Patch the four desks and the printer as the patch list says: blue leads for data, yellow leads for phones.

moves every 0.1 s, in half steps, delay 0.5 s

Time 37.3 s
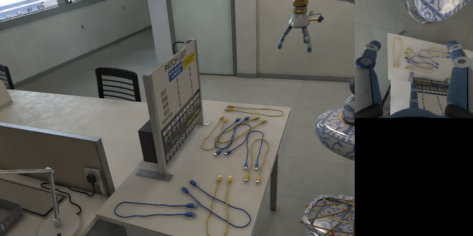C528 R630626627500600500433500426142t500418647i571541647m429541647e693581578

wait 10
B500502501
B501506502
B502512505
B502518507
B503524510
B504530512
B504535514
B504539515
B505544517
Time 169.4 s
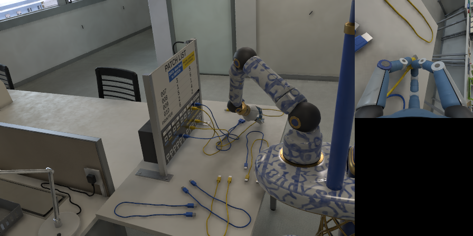C528 R590726641561562549578461451005t500487645i502502640m488509645e558616572

R493466496500498500500t499514493i498498500m515483488
R484450491500488500500
R474442490501474498500
R464444489503456497500t499515492
R453456488502444499500
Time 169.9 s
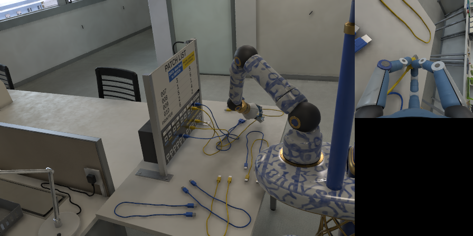C528 R590724641562562549578461451005t500487645i502502640m488509645e559614572

R451464489501438498500
R451466489501434496500t499516490i497498498m516482486e538456472
R450466491502432499500t499518489i495497497m519481484
R450466493504434501500t499520487i493495495m522479481
R450466493504434501500t499521487i492494494m523479480
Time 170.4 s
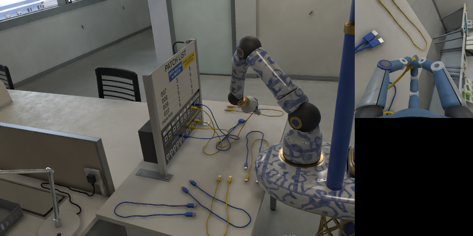C528 R582711639548561563587461471005t500486645i503501641m488508645e560603562

R449466495502434499500t499521487m523478479
R451464496502432501500t499521486
R451464498504432501500t499521487i493495495
R451464498504432501500t499520487
R450464500503432503500t499520488
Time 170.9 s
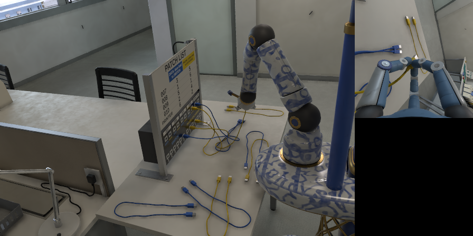C528 R567701637504559581588460526005t500487645i503501641m488508645e571591555

R450464500503432503500t499520487
R447466503503434503500t499521487i494496496
R434476511503438505500t499521487
R421488520503446505500t499521487
R419504528503464505500t498521487m523477478
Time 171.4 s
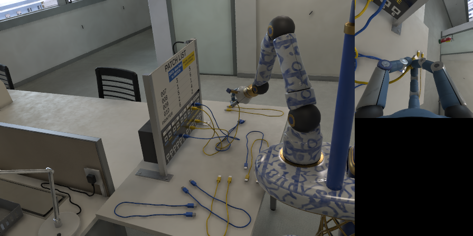C528 R551692634456557569557458571005t500487645i503501641m488508645e589585554

R422518531502484507500t498519488i498498498m521478481
R435520528502496507500t498520488i496497498m522478480
R451518523503500505500t498521486i495496497m523477478
R468512515503500503500t498522486
R480508511t498519488i498498499m520478481
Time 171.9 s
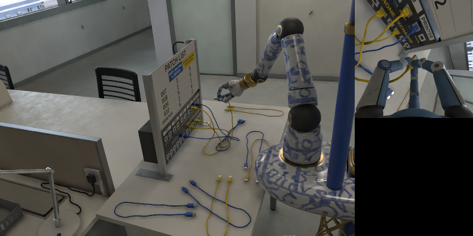C528 R533687635425554537513458590005t500487645i503501641m488508645e600589561

R490502505t498514492i504501502m515481486
Rt498515491m516481486
Rt498516491
Rt498516491i500500501
Rt499509495i496499497m510488492
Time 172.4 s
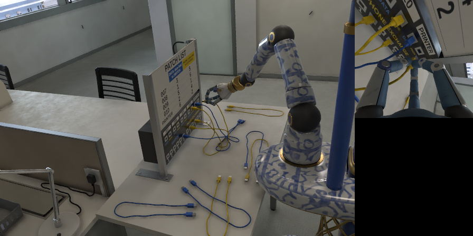C528 R519691641421551534511457589005t500487645i503501641m488508645e595598571

R498500501t499509496
R495500503t499509496i500501499m509487493
R495498503t499512494i499500499m512485491
R495498503t499514492i497498498m514484489
Rt499513493i494497496m514486490
